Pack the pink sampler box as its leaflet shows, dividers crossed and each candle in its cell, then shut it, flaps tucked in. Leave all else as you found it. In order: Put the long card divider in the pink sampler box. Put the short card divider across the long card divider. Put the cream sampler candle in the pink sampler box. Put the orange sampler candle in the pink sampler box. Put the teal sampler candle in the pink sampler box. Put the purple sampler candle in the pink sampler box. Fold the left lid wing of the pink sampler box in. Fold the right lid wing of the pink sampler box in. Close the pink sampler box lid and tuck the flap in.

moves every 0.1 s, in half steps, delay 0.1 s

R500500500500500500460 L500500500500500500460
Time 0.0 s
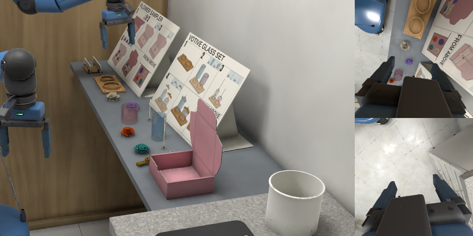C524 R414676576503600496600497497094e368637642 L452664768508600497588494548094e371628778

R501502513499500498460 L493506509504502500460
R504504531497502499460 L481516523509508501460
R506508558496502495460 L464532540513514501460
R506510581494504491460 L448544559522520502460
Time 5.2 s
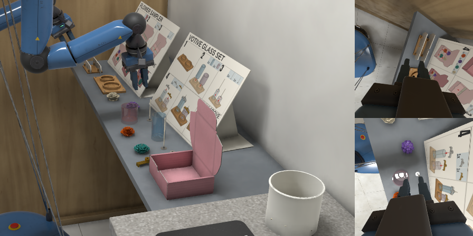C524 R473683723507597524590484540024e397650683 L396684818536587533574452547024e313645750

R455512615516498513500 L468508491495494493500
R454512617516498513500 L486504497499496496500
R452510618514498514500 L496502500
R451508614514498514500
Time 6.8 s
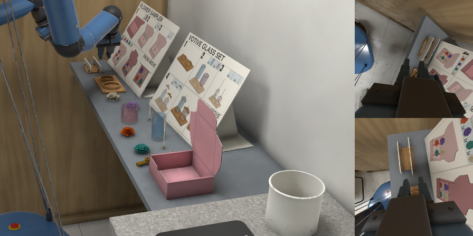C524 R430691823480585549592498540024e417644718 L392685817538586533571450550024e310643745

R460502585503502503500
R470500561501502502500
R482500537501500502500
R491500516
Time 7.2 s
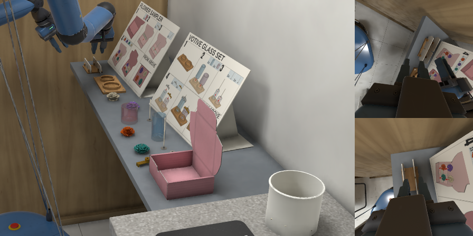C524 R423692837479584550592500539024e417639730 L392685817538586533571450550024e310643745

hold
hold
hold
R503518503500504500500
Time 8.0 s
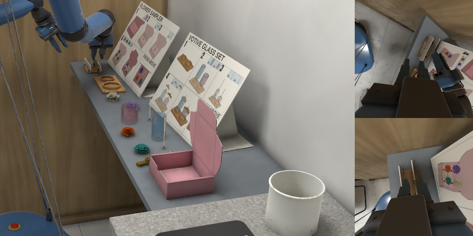C524 R423702838480584551593501536024e417638732 L392685817538586533571450550024e310643745

R500530500
R500516500
hold
hold
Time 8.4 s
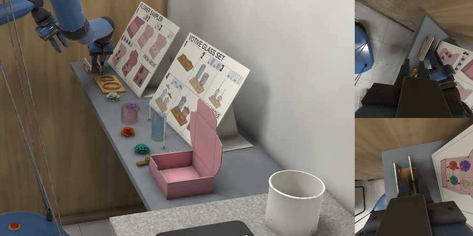C524 R423706839480584551593500536024e418637733 L392685817538586533571450550024e310643745

R499498498500502500476
hold
R500500500
hold
hold
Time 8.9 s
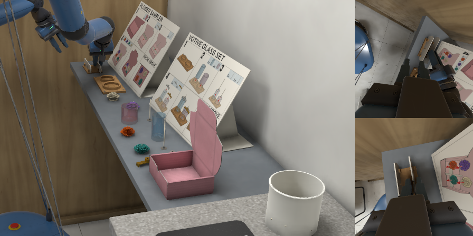C524 R423706838480584551594500535003e418637733 L392685817538586533571450550024e310643745

hold
hold
hold
hold
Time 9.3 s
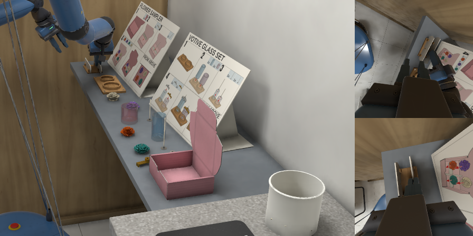C524 R423706838480584551594501535002e418637733 L392685817538586533571450550024e310643745

hold
hold
R500482500
R499460498
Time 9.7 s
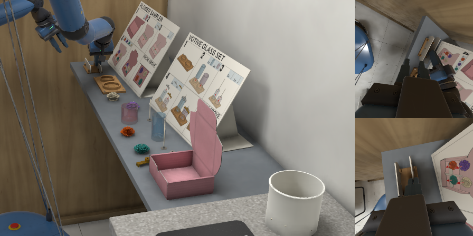C524 R423706838480584551594501535002e417637733 L392685817538586533571450550024e310643745

R502442493
R505430481498504501500
R516426455497512503500
R529430426495520504500 L501500502501500502500
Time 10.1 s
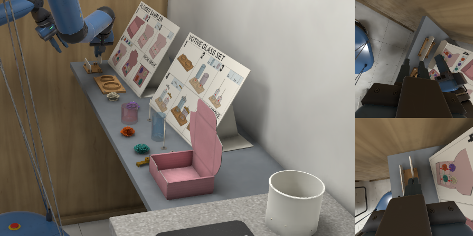C524 R424692835481584551594501533002e417641726 L392685817538586533571450550024e310643745

R539438407493526505500 L512502508504504509500
R544446401493528505500 L524508516508508516500
R549458397491530504500 L542516524512512525500
R551466396488530503500 L559520530514514535500
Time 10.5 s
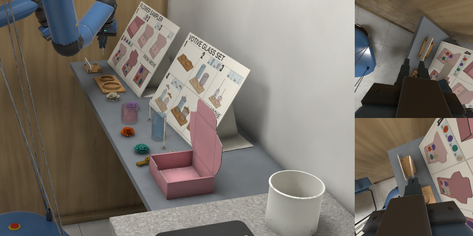C524 R433678815489586551599505513002e415647709 L395686819531588535577454545024e315647753

R553472395488534503500 L572522534511512545500
R556476392488536503500 L574522535509508550500
R557480389486538503500 L561516530507504549500
R556484387486540503500 L545512521504500542500
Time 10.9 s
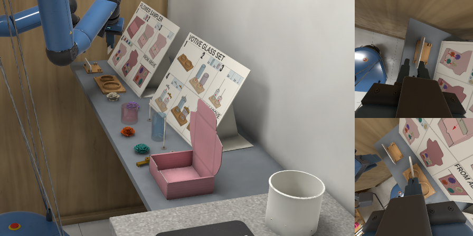C524 R443673794498589546599507490002e413649700 L409691826507591541591477535024e334650767

R554486386488544503500 L524508512503498529500
R551488385487546501500 L509504507501498519500
R551490385487548501500
R550492383487552501500
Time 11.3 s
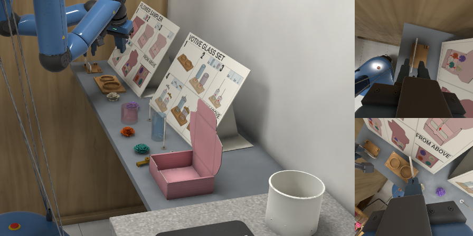C524 R457669766511593535589506454002e407650687 L416693830484589542593500536024e352649774

R550494383489554500500
R550496383489556500500 L500500500500500500500
R550496381489558500500
R547498380491560499500
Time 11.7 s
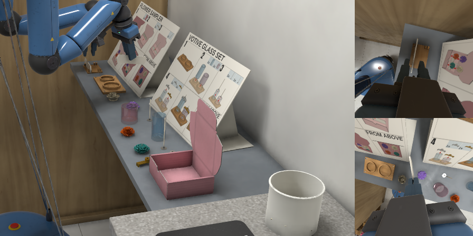C524 R468667740522595521563503422002e401650682 L415693830484589542593500536024e352649774

R545498379492562497500
R542498378491564495500
R540500379491564493500
R539502375493564492500
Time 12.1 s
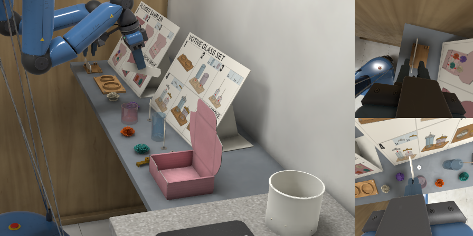C524 R478667714530595504520498402002e397650682 L415693830484589542593500536024e352649774

R536504374492564490500
R534504375492564490500
R532506375491560488500
R532508375490558487500
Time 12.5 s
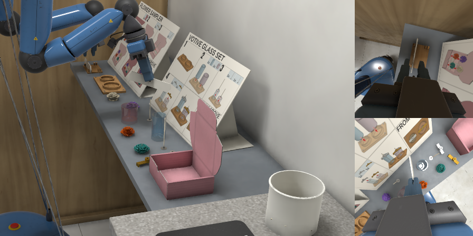C524 R486667686533593484472494404002e396650686 L415693830484589542593500536024e352649774

R530510374490556487500
R528512375490554487500
R526518376490550487500
R527522378491546488500
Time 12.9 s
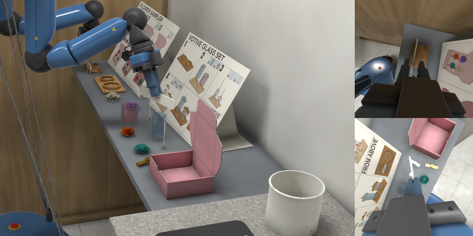C524 R492670659531588465435493424002e402650687 L415693830484589542593500536024e351649774

R527526379493544488500
R529532383493540488500
R533542388494534491500
R534550396497528493500
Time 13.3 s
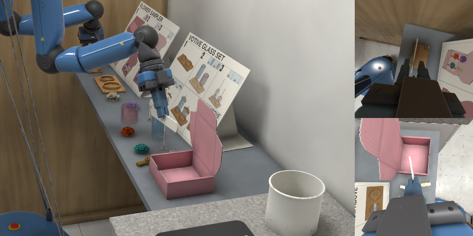C524 R499677633525584452414496449002e413650685 L415693830484589542593500536024e351649774

R534552411500524494500
R530552428503518497500
R522540453502512499500
R515526473502506499500
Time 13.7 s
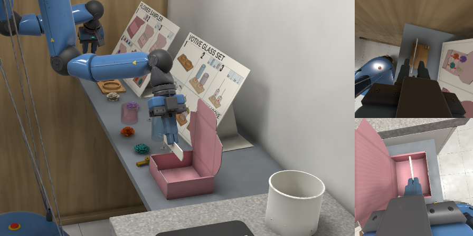C524 R506688615519584449407499464002e423648679 L416693830484589542593500536024e351649774

R507512486
hold
hold
hold
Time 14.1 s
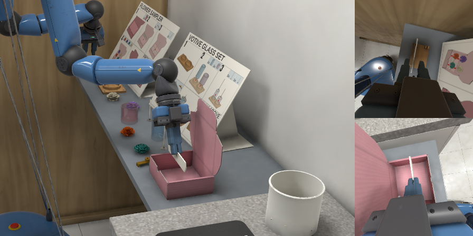C524 R507690612519584449406500465002e425648678 L415693830484589542593500536024e352649774

R512512504500502500500
R522524506
R517536504500502500500
R510546503
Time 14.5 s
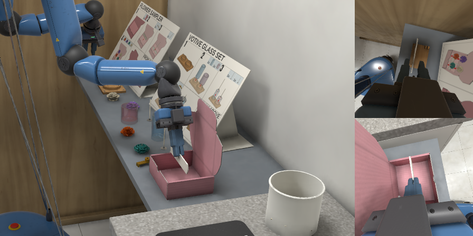C524 R510694613518584449406500466002e427648677 L415693830484589542593500536024e352649774

R503550501
R500548500
R498538501 L500500500
R498526501
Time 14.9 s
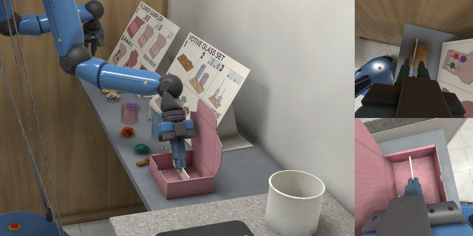C524 R511705613518584449406500467002e428647677 L415693830484589542593500536024e352649774

hold
R500502500
hold
hold
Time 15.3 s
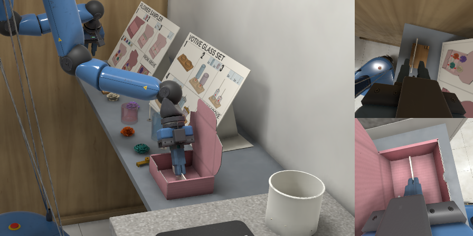C524 R511707613518584449406500467002e428647677 L416693830484589542593500536024e352649774

R500500500500500500514
hold
hold
hold
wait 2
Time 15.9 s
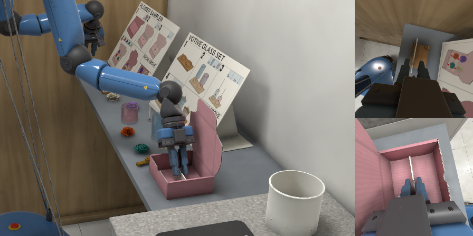C524 R511707614518584449406500467016e428647677 L416693830484589542593500536024e352649774

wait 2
R500480500 L501516502500502500500
R498456501 L500532504
R492436507497498499500 L499544503500502500500
R483426517496494500500 L501546502
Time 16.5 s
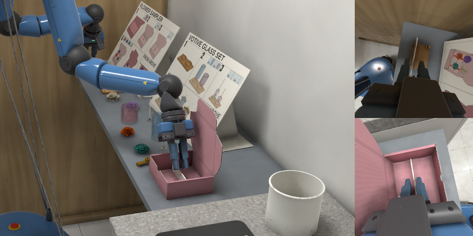C524 R510699614519583448406500466016e426648678 L416700830484589543594500535024e351649774

R470426538496486501500 L498540501500502500500
R459434559497480503540 L498528501500502500476
R456440580498474505540 L500514500
R458444594499466509540
